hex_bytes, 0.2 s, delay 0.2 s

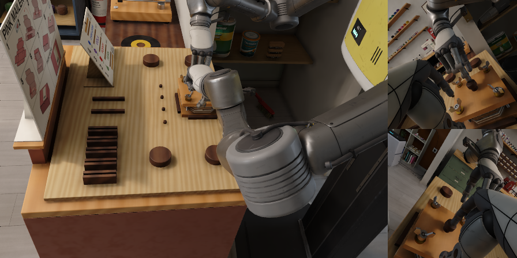R 96 631 913, 0 98 -19, 4 -19 -98, 32, tips 13 17 134, 16 84 135, 7 48 81, -11 43 71. L 80 616 794, -11 94 33, 31 35 -89, 33, tips 13 -17 135, 16 -84 135, 7 -47 80, -11 -44 71. Base. Camera 735, 8 69 72, 99 -11 0

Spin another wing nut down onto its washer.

8028077FF800800800B508008008008008008008008008008008008007F882B89C7FE80980AAF7800800800800800800800800800800800800800800800
